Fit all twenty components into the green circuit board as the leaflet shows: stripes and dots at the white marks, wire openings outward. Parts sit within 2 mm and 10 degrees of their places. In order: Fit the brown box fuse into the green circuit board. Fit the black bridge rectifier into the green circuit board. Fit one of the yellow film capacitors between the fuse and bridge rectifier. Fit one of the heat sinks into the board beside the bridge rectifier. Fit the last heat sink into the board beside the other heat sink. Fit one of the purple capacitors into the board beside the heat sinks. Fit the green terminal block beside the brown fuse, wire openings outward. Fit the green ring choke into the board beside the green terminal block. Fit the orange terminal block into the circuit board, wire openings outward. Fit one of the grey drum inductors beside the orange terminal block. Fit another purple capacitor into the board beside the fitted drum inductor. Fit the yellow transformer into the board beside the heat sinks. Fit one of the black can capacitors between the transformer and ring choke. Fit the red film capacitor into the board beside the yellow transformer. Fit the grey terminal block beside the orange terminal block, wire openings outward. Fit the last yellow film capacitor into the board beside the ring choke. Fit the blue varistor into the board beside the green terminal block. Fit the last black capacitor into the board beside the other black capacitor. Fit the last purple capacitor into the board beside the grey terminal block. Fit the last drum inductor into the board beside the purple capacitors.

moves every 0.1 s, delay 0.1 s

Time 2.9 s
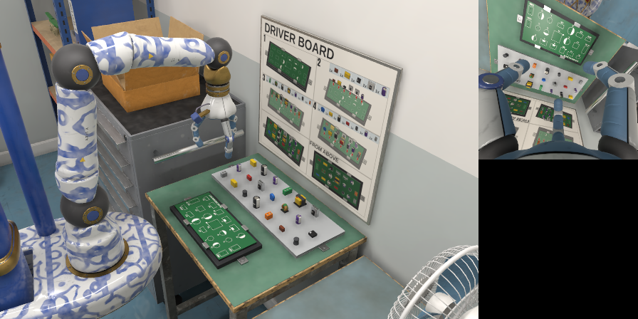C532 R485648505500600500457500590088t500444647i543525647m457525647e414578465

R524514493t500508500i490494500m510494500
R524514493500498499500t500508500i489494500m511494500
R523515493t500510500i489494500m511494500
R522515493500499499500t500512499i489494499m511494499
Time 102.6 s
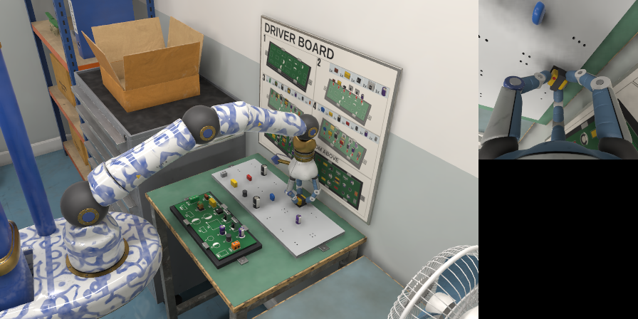C532 R546708524502600500584498554028t500479647i519511646m481512647e473625490

R500495500
R498488499t500504498
R493478497
R484471493
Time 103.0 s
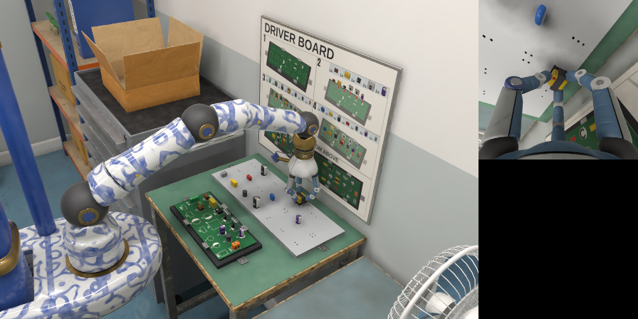C532 R545704523502600500584498554028t500479647i518511646m481512647e472624490

R469469487
R455473482500500501500
R447483478i496496499
R444493477
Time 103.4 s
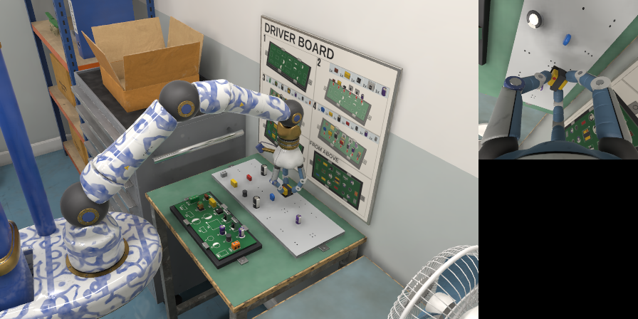C532 R530693518503600501584497554028t500479647i518511646m481512647e462606485

R443498476499499502500
R442499477
R442499477
R442501477
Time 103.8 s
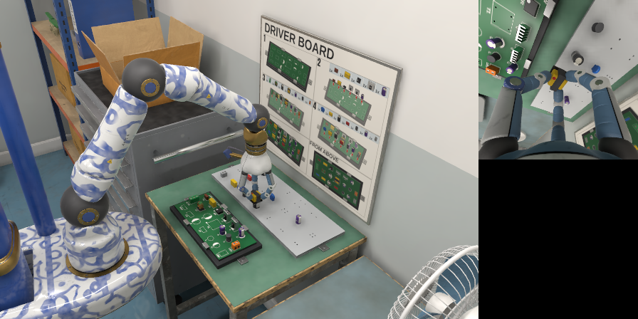C532 R506692508502600501584498554028t500479647i519511647m481512647e445590477

R443505477
R449511479
R461519484
R475523490
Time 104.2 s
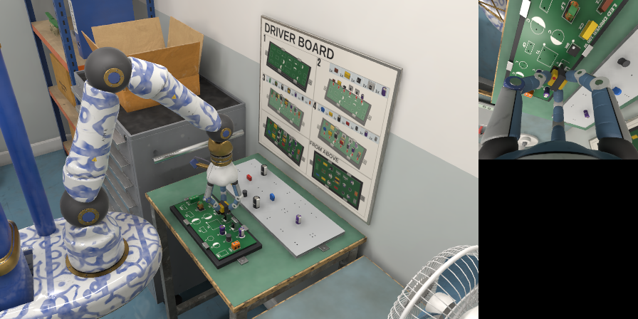C532 R484696499502600501584498554028t500479647i519511647m481512647e428581470

R488519495
R496512498500500501500
R500505500
R500502500
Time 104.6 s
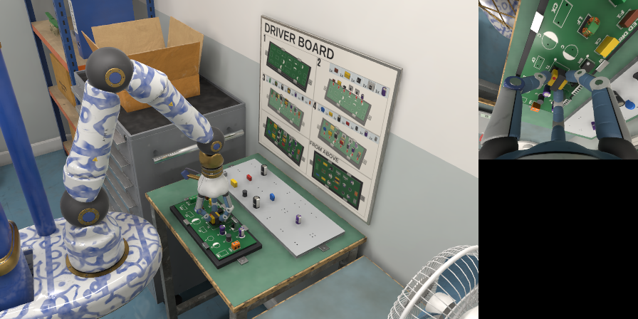C532 R479703497501600500584499554028t500479647i519511647m481512647e429582470

hold
hold
R500500500500501500500
R500502499500502500500
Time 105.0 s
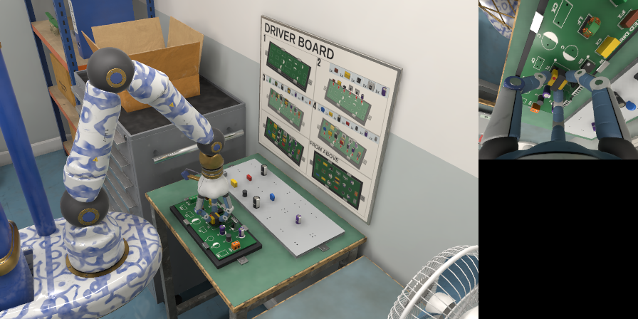C532 R479703497501600501584499554028t500479647i519511647m481512647e429582471

R500503499
R500503500
R500504500
R500505500
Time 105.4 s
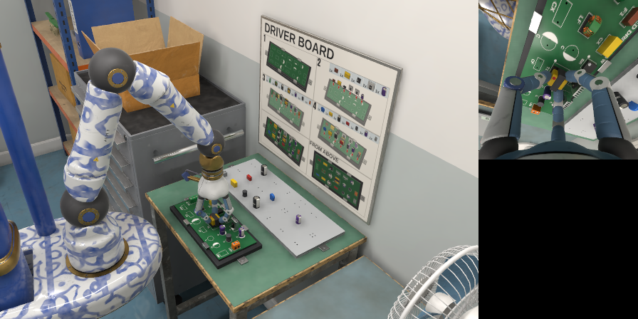C532 R479705497501600501585499553027t500479647i518511647m481511646e430582471

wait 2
R500501500
Rt500503500i498497499m502498499
R500501500t500501500i499499500m501499500
Rt500499500i501500500m499500500
Rt500499499i501501500m499501500
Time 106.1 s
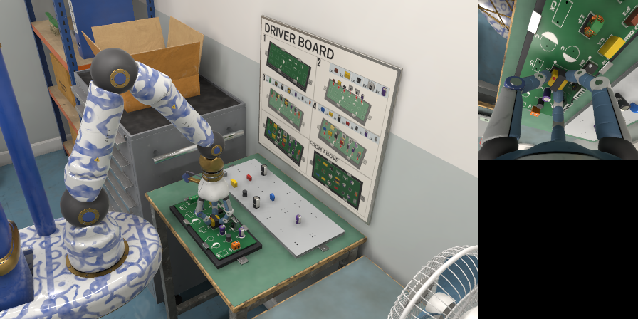C532 R479706497501600501585499553028t500478647i519511647m481512646e431582471

R500501500t500498500i502501500m498501500
Rt500497500i502501500m498501500
Rt500497500i503501500m497502500
Ri503501500m499501500
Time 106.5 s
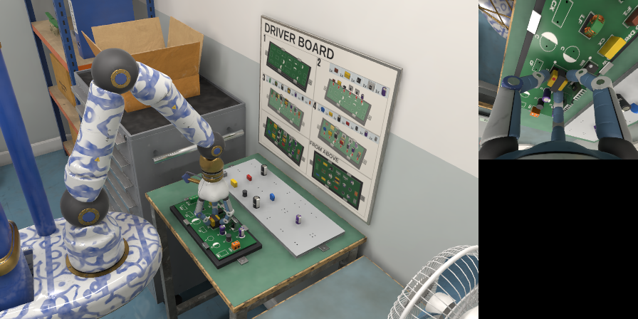C532 R479706497501600500585499553033t500475647i521512647m479513647e431583472

Rm499500500
hold
R500498500
R500490500
R502482503500499500500t500503500i496498499m502499500
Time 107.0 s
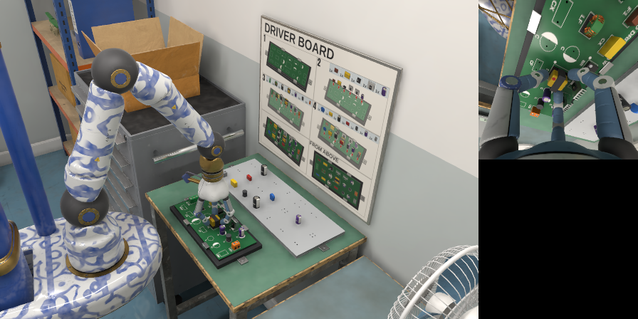C532 R479706497501600500585499553037t500474647i523513647m477513647e431582471

R510482517500495500500t500503499i495498498m503498499
R519487533500490500500t500504499i494497498m504497499
R526493546500484500500t500501500i499500500m501500500
R530497553501480500500t500503499i498498499m503499499
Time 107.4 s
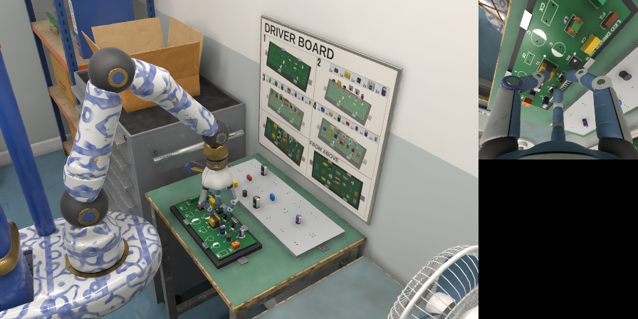C532 R483699504501600500581499559030t500477646i519511646m480512646e431583472

R531500556501478500500t500500501i501501501m500500501
R532501556501477499500
R532500556501477498500
R532500556501477498500
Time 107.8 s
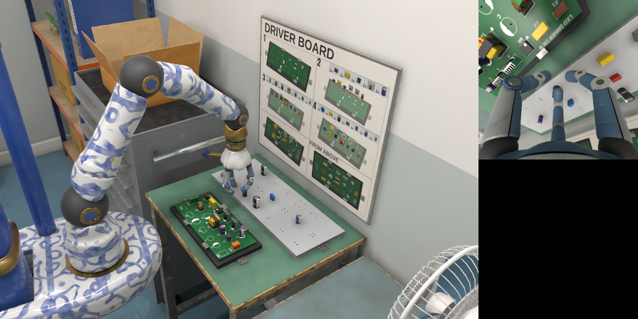C532 R496698527500600501559499581028t500478647i519511646m481511646e444591483

R532500556501477499500i501500500
R532501556501478499500
R529501551501481499500
R525501544501485499500
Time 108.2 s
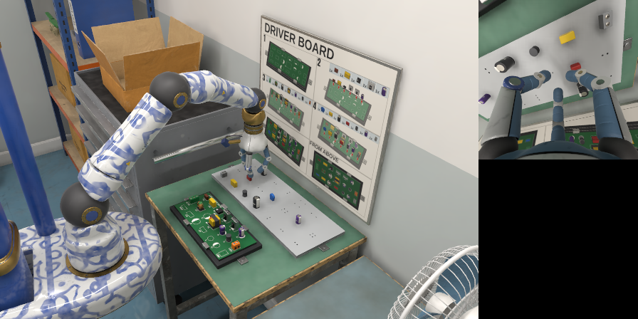C532 R510698551501600501529499596029t500478647i519511646m480511647e456607496

R518505532501490499500
R512510519501495499500
R506508509501498499500
hold
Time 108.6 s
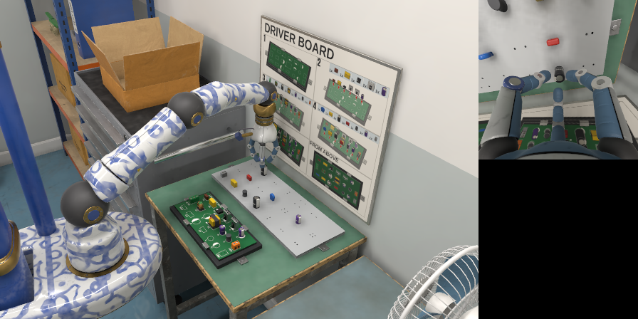C532 R518700565501600501513499599029t500478647i520511646m480511647e462624506

hold
hold
R500503499
R500506500500500499500
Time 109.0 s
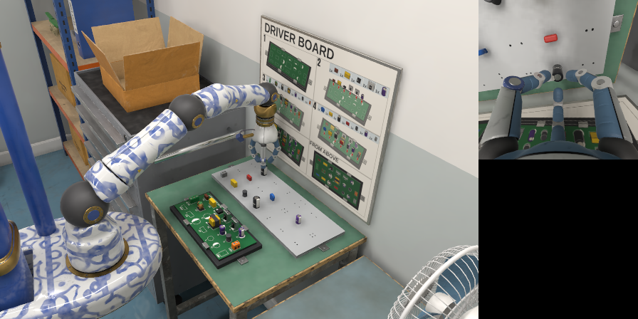C532 R518701565501600501513499599029t500478647i520511646m480511647e463625506

R501508500
R500508500
R500508500
R500507500t500504500i498499500m503498500
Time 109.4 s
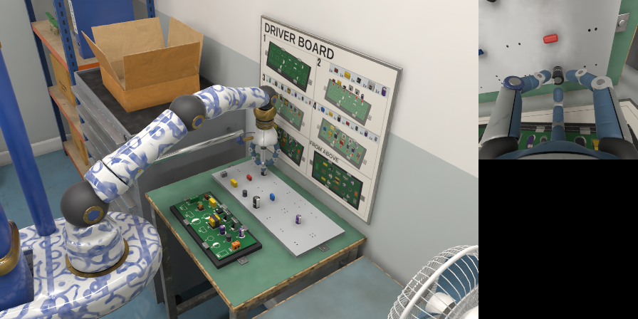C532 R518704565502600501512499599029t500478647i520511646m480511647e463625506

R500504500t500506500i496498500m505497500
Rt500506500
Rt500506500i496498500m505497500
Rt500506499i496498500m505497499
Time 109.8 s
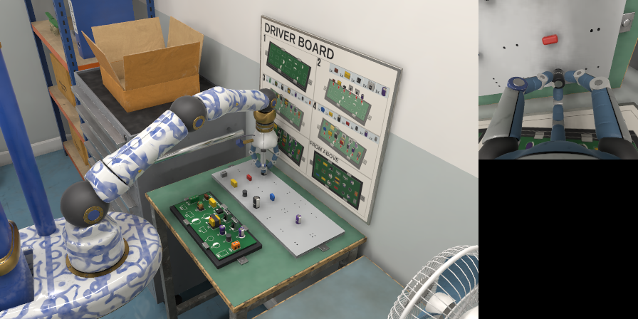C532 R519706565502600501513499599021t500483647i517510646m484509647e463626507

Rt500501499i498499500m501500499
Rt500504498i496497498m506497497
Rm506496497
hold
